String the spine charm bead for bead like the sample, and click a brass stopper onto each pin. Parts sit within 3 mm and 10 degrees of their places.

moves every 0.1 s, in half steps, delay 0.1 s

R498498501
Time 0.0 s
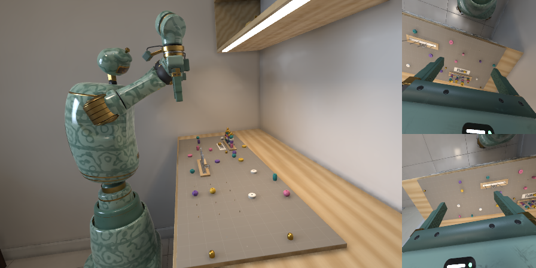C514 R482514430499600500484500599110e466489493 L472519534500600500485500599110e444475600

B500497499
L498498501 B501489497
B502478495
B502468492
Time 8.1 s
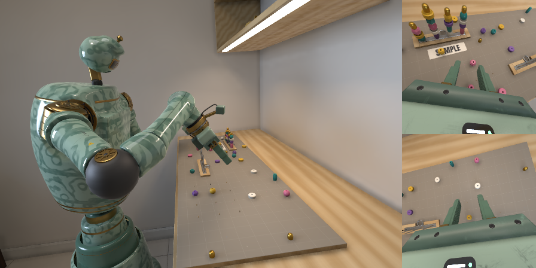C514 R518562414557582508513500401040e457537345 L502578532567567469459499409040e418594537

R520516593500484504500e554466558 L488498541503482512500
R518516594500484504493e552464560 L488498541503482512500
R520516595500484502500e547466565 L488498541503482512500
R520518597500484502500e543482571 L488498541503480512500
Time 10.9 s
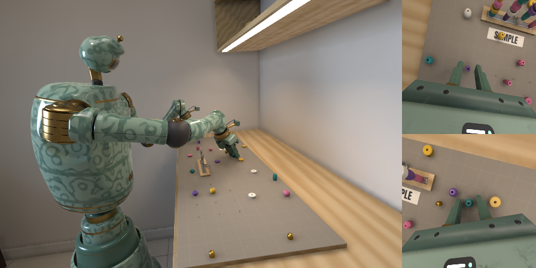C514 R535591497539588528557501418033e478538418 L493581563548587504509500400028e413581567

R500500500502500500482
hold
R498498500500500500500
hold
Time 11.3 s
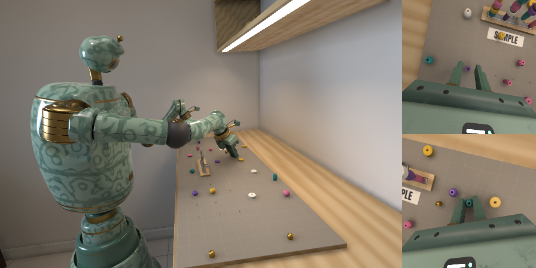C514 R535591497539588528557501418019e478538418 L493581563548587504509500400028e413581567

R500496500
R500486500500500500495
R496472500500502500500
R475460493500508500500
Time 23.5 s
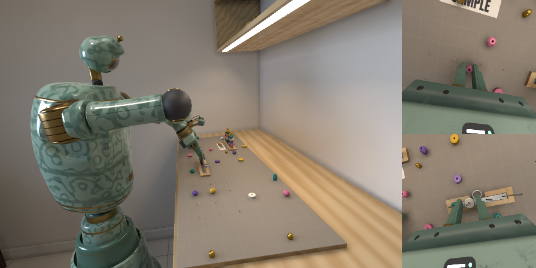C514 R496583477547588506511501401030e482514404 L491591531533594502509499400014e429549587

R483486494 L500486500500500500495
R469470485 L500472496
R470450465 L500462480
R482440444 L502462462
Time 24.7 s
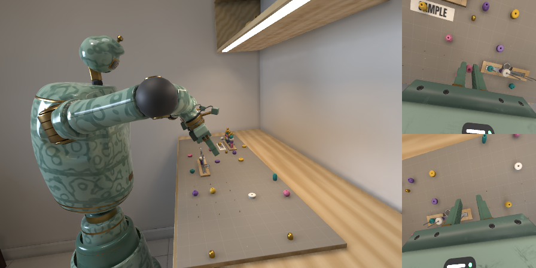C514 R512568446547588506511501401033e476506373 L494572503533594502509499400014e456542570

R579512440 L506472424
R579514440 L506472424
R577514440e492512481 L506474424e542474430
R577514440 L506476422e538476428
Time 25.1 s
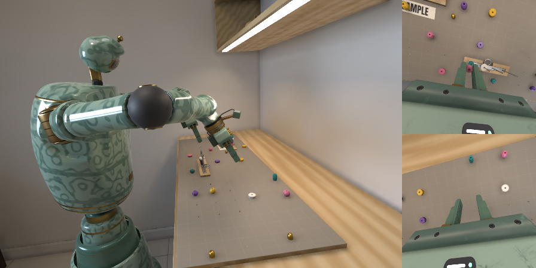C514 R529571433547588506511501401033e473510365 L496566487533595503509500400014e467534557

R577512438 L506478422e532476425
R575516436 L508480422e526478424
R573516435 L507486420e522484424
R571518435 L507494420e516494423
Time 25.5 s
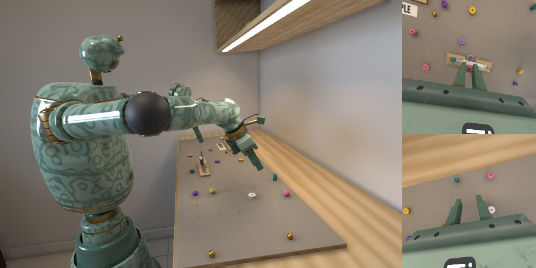C514 R546574420547588506511501401033e472513363 L497562471532595503509500400014e474529541

R571522435 L506508424e510508425
R567526441 L505520432
R547528459 L503530456
R526524479498502498500 L502526482
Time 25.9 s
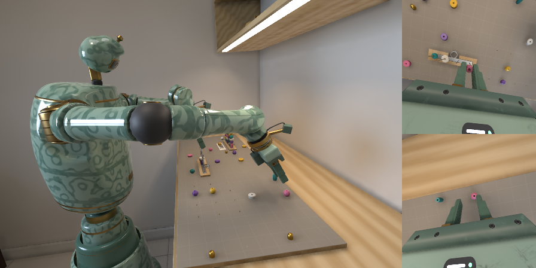C514 R560580407547588506511501401033e474518364 L499565456532595503509500400014e476530526

R509512493 L498516498500500498500
R502502500
hold
hold
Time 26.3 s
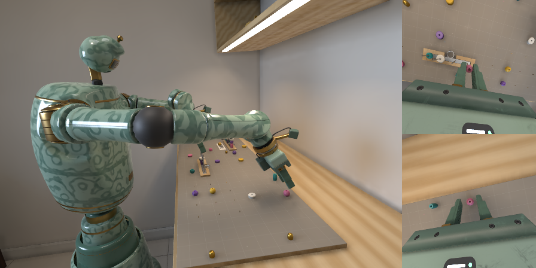C514 R562582405548588505510500401033e474521366 L499568454533594503509500400014e476533523

R498506502 L500504500500500502500
R498512502 L500508500
R500516502500498500500 L500514498
R502514502 L500520500
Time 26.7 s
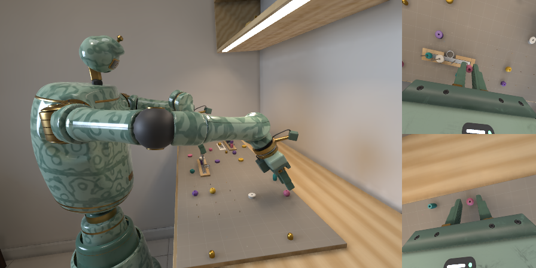C514 R562584405548588505510500401033e474521366 L499569454532595503509500400014e476533523

R500514502 L498542500
R500514500 L498562502e486560500
R500514500 L498574500
R500514502 L500570500
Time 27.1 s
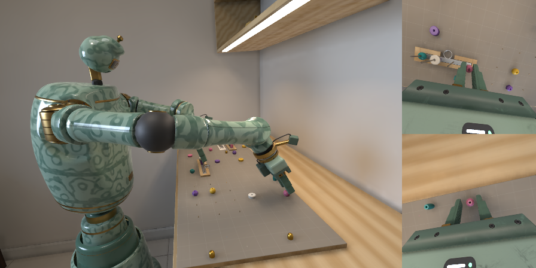C514 R563588405548588505511500401033e475523367 L499579454532595503509500400014e474541523

R498518502 L498548500
R498520500 L498526502
R498514500 L498510502
hold
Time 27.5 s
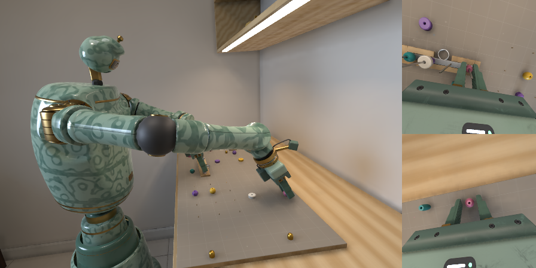C514 R563592405548588505511500401033e475526367 L499588454532595503509500400014e471550523

hold
R500498500500500500482 L498498500500502500510
L500498500500502500508
L500500500500500500500
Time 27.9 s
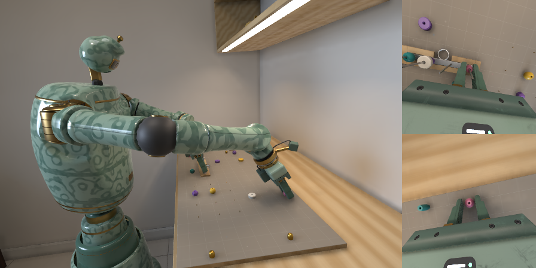C514 R563592405548588506511500401019e475526367 L499588454532595502508500400023e471550523

hold
R498496500 L494496499
R498486500500500500495 L480484498
R496472502 L464468500
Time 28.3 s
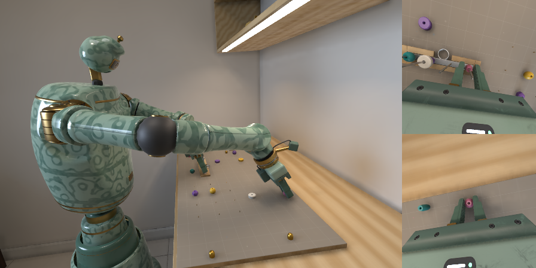C514 R563591405547588506511500401019e475526367 L498588454532595502508500400022e471550523

R487462513 L450450517500500498500
R475460527 L444442538500500498500
R462462540 L459448566500500498500e507450563
R452468549 L481460586500498498500e493468582
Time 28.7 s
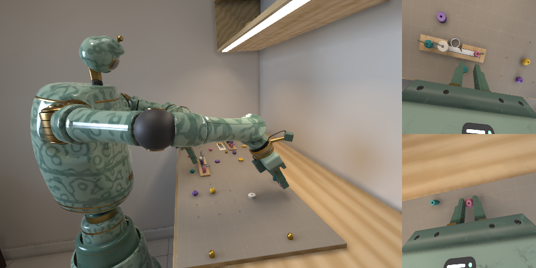C514 R559584409548588506511500401019e474522366 L488578459534594502508499400022e474541528

R450472555 L499472600500498496500e482484595
R450474557 L513480604502500496511e471498598
R448478557 L521490603502500498500
R448478557 L527494603502500498500
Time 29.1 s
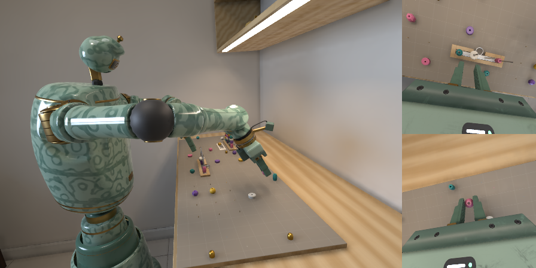C514 R549578420548588505511500401019e474517365 L489573480537593502508499400033e471538547

R446480557 L529498602500500496500
R445480559 L531500602500500496500
R445482559 L534504600502498496500e438528570
R448482557 L536506598502498496500e437528560
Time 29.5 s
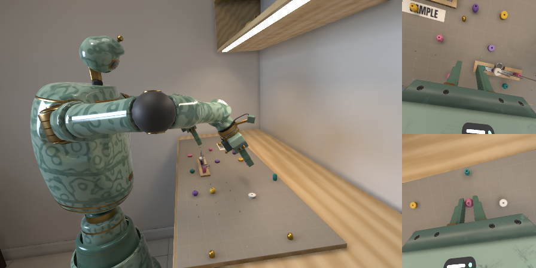C514 R537574432548588505511500401019e475513367 L496572501538592502508499400033e459542566

R448484557 L538506597501500494500
R448484557 L538506597
R445484559 L540508597502500496500
R445484559 L542508597502500496500
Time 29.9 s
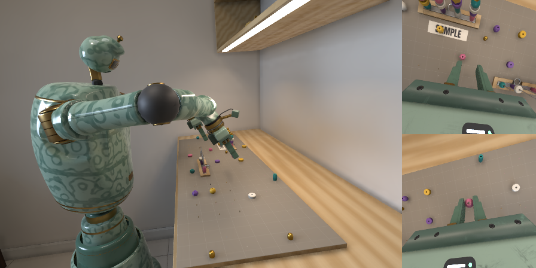C514 R526571444548588505511500401019e477510373 L504574522541591503509499400033e446546577

R445486559 L540508593501500494500
R447486559 L542510593
R448486557 L542510593501500494500
R446488557 L544510593
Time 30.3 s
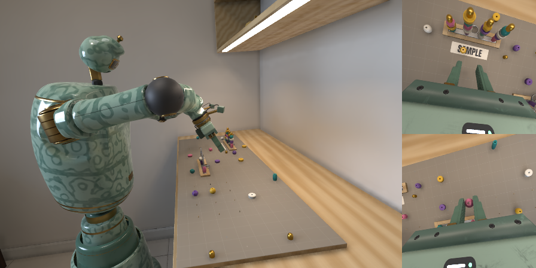C514 R515568457548588505511500401019e479506381 L513576542543590503509499400033e437547584

R446490557 L545512591500498496500e483506506
R445490559 L547512591500498496500
R445492559 L547514589501500494500
R448496555 L543514585
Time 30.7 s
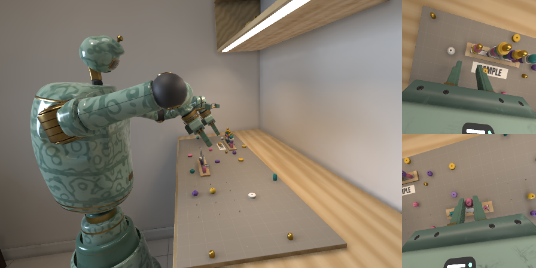C514 R504566469547588505511500401019e480504393 L523579561546589503509499400033e433547586

R459502542 L533514564502500496500
R475504525 L522510539
R489504511 L510506515
L502500502500500498500
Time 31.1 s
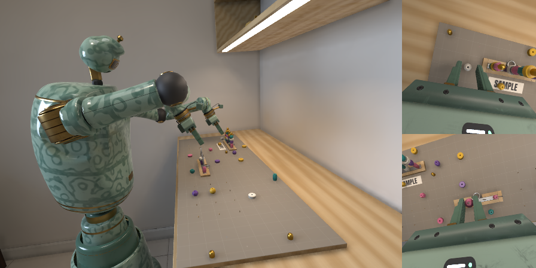C514 R496566477547588505511500401019e480503403 L530582574548588504509500400033e433548585

hold
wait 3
L500498498
hold
hold
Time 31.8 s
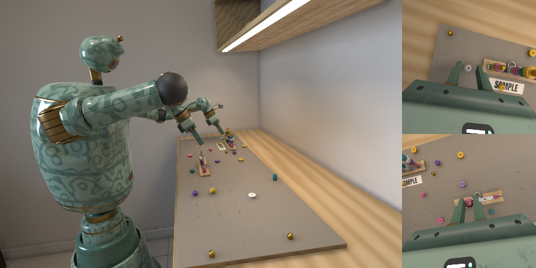C514 R496566477547588505511500401019e480503403 L530582574548587504509499400033e433548585

hold
R498504500 L498506498
R498508500 L500514498
R500514500 L500520498
R500522498 L500520498
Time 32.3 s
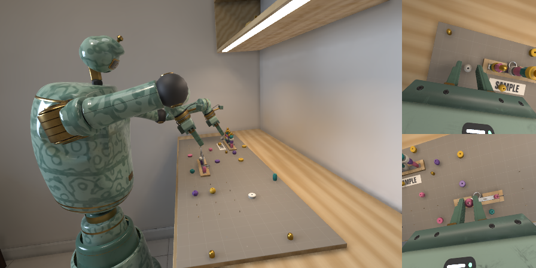C514 R496568477547588505511500401019e481504403 L530584573548587504509499400033e433549585

R500548498 L500518498
R498568498 L498518498
R498556500 L498522498
R498530500 L500522498
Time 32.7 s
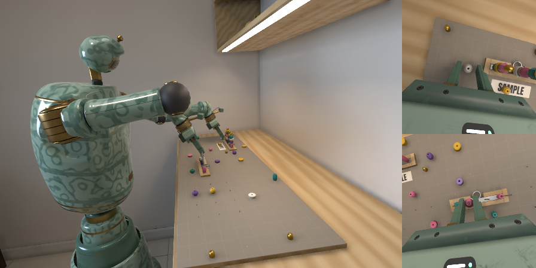C514 R496578477547588505511500401019e482510404 L530588573548587504509499400033e433550584

Re500500502 L500512500
L498504500
hold
R500500500500500500510 L498498500500500500481
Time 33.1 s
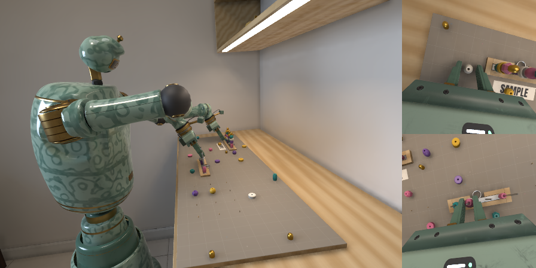C514 R496581477547588506511500401019e482511405 L530591573548587504509499400033e433551584

R500500500500500500508
hold
hold
R498494500
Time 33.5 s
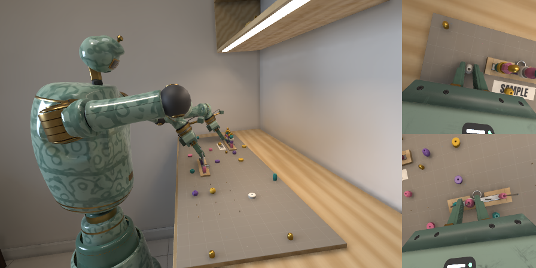C514 R496581477547588505511500401027e482511405 L530591573548587504509499400018e433551584

R500478498 L500486500500500500495
R502458498 L498472496
R509436495 L491458475
R517422488 L483454448
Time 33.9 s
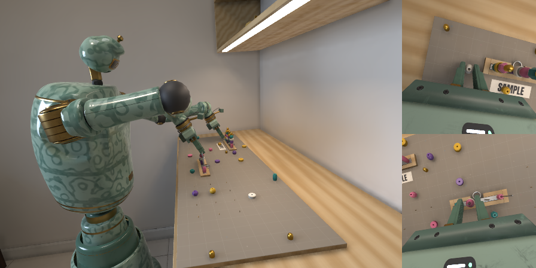C514 R497575476547588506511500401027e481509404 L530587572548587504509499400018e433550584

R529422477 L478456423
R542432468 L474460407
R556450462 L473466399
R565466457 L471470394
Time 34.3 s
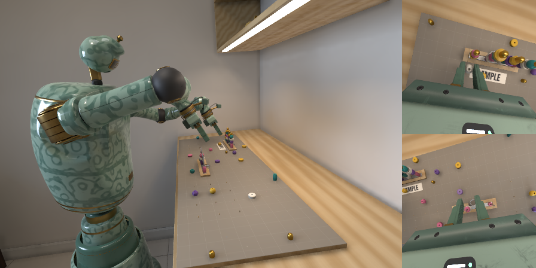C514 R504560471547588506511500401027e480500397 L525578556549587504509500400018e434549584

R570482451 L471472394
R572494449 L469474394
R572506449 L469476394
R570514451 L469478394
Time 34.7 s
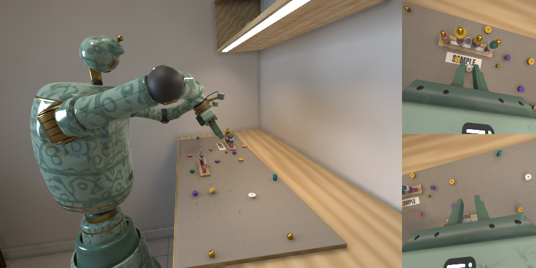C514 R519557461547588505511500401027e479500388 L518573534548587504509500400018e441548580

R567520453 L471478394e555498454
R570524451 L469480394
R567530453 L469482394
R565532453 L469482394
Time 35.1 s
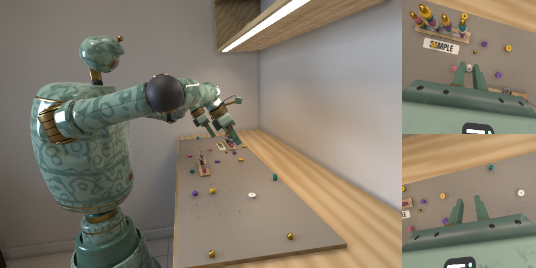C514 R534562451547588505511500401027e479505383 L512568512548587504509500400018e453547571

R565534455 L469484394
R565536455 L469486394
R563540456 L469488394e553470421
R561544456 L469492394e547470415
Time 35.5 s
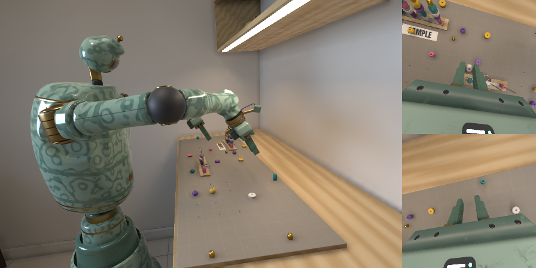C514 R548570442547588505511500401027e479511380 L506565490548587504509500400018e465541557

R559546458 L469498394e540472410
R556546462 L471504398e530478411
R541536474 L476512427e517496433
R521526488 L486516458
